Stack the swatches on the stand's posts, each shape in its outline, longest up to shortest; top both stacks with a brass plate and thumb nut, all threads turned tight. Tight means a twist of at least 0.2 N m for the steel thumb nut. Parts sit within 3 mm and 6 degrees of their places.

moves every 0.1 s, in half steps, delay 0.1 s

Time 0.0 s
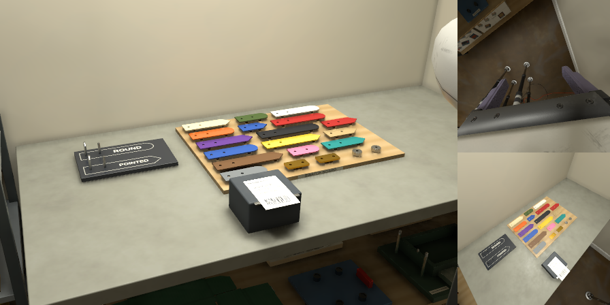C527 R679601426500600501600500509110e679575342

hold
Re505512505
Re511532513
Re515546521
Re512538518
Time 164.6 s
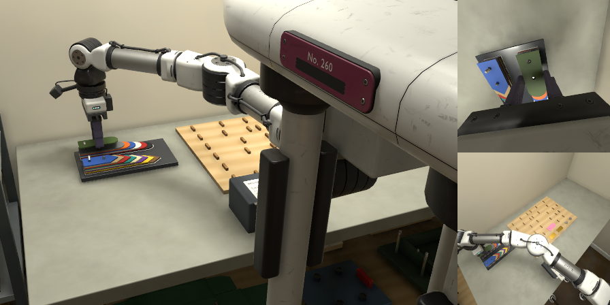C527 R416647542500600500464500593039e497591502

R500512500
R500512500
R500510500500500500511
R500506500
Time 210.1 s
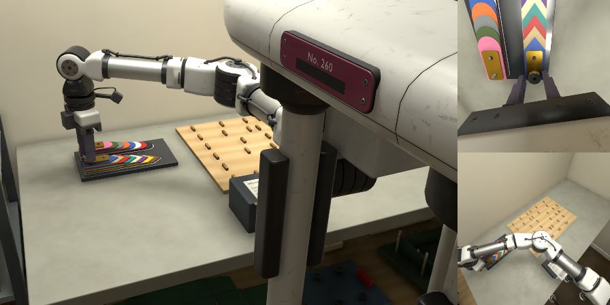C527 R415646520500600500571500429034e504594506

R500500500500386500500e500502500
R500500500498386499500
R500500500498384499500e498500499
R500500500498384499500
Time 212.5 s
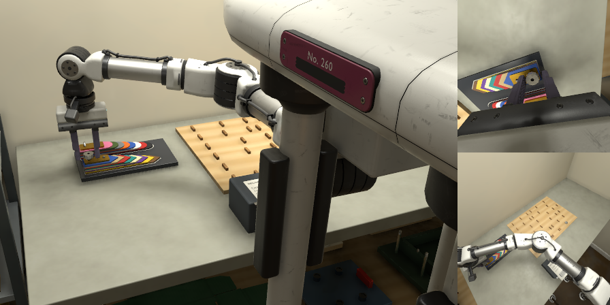C527 R415646520500600500404500474034e504595506

hold
hold
hold
hold
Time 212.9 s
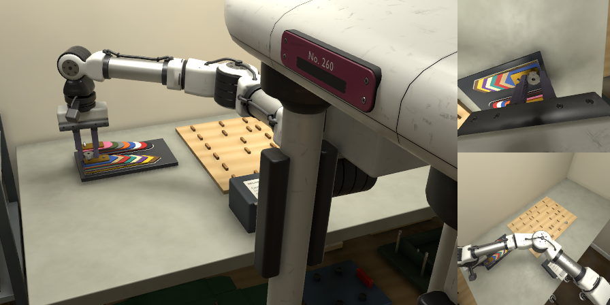C527 R415646520501600500403501474025e504595506

R496500499499504502500
R496500499499528502500e502492501
R496500499502556501500
R496500499502584501500
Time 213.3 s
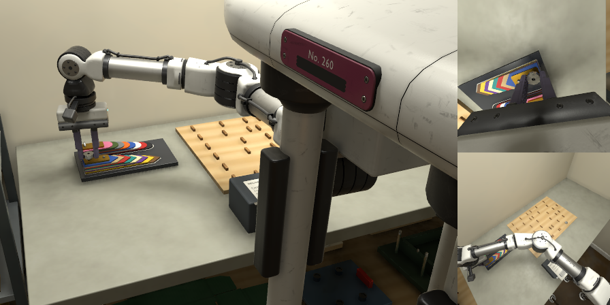C527 R416646520501600500400501493025e504594506

R497500497501604502500e498500501
R496500499499614502500
R494500498500616500500
R494500498502616501500e501498498
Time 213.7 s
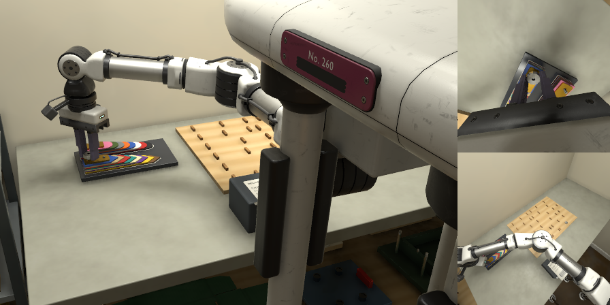C527 R416646520501600500423501564025e504595506

R494500498502616501500
R494500498501618502500e502498501
R494500500501618502500
R494500500501616502500e498494499
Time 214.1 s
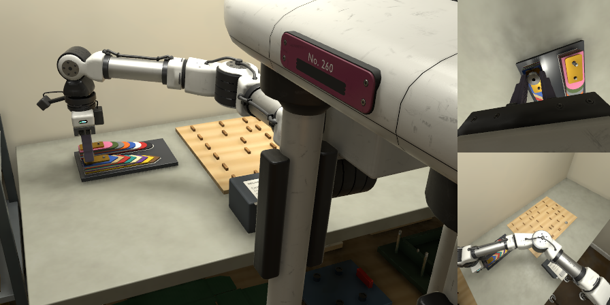C527 R416646520501600500495500600025e504594506

R494500500501616502500
R494500500502616501500
R496500501502616501500e498498499
R496500501502616501500
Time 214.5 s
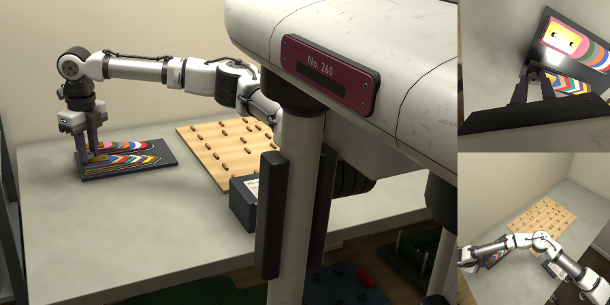C527 R416646520501600500569500572025e504594506

R496500501501616502500
R496500501502616501500e498496499
R496500501502618501500
R496500501504618501500
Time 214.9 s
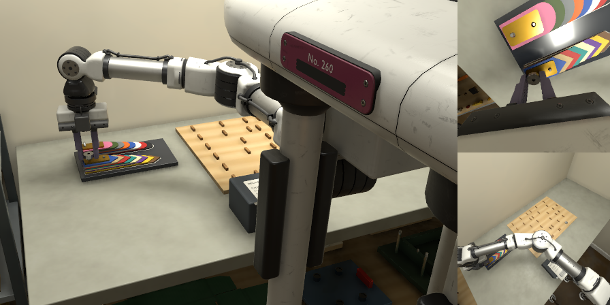C527 R416646520501600499600499498025e504594506

R496500501502616501500e500500500
R496500501502616501500
R496500501502614501500e496494499
R496500501502602501500
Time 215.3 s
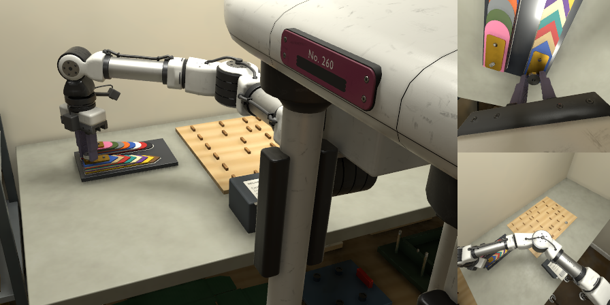C527 R416646520501600500567499426025e504594506

R496500501502584501500
R496500501502552501500
hold
hold
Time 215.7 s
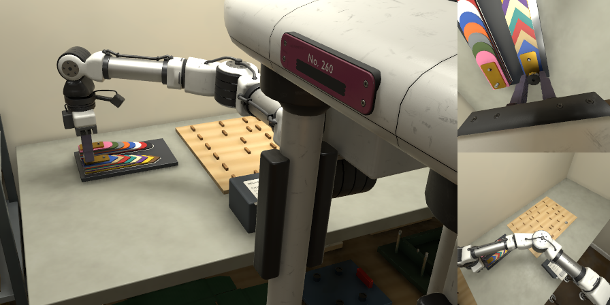C527 R416646520501600500533500406025e504594506

R496500501499502502500
R500500500500500500500
hold
hold
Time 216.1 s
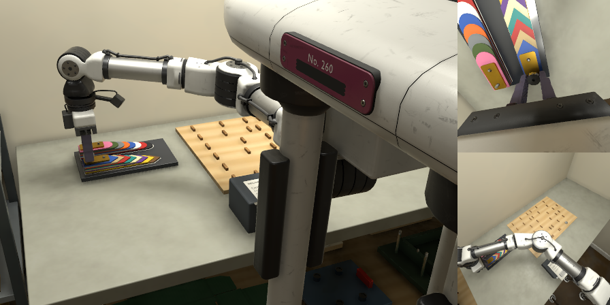C527 R416646520501600500533499406025e504594506

hold
R498500499500500500510
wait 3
R500500500
hold
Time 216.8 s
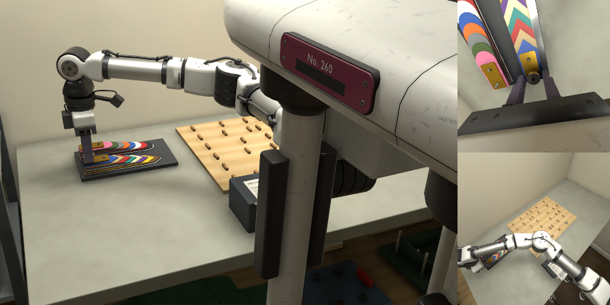C527 R415646520501600500533500406035e504594506

hold
R500500500499480502500
R498500501499450502500
R498500501500420500500e501498498
R498500499500400500500
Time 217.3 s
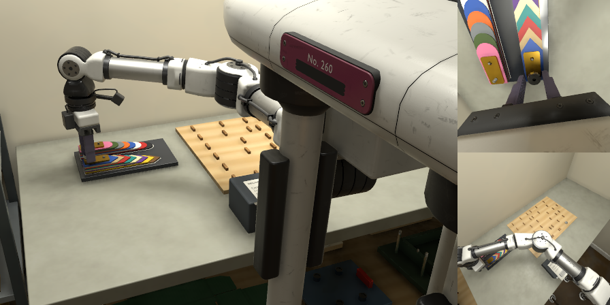C527 R415646520500600500561500421035e504595506

R500498500500390500500
R500498500500386500500e502498501
R500500500498384499500
R500500500498384499500e498496499
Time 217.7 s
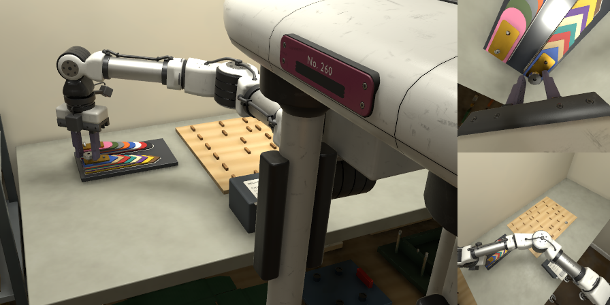C527 R415646520500600500599500489035e504594506

R500502500498386499500
R500500500499386502500
R500500500499386502500e499500502
R500500500500386500500
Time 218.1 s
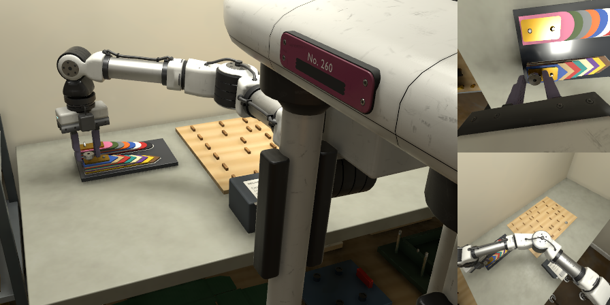C527 R415646520500600500576500565035e504595506

R500500500500386500500e498494499
R500502500500384500500
R499498502500384500500
R500498500498386499500e496498499
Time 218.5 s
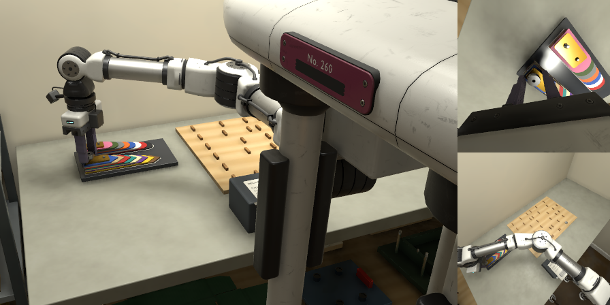C527 R415646520500600500503500600035e504595506

R500500500500386500500
R500500500500386500500
R500502500500386500500e498498499
R500500500500386500500
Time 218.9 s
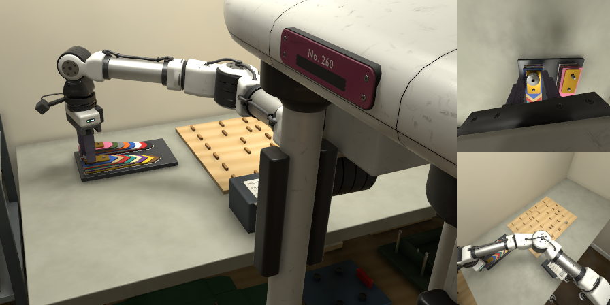C527 R415646520500600500430500571035e504595506

R500498500500384500500
R500498500498384499500e498500499
R500502500498396499500
R500502500499414502500
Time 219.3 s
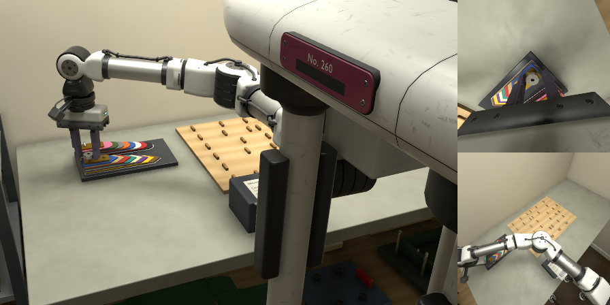C527 R415646520500600500400500499035e504595505

R500502500499444502500e504496501
R500500500500476500500
R500498500
R500498500500500500481
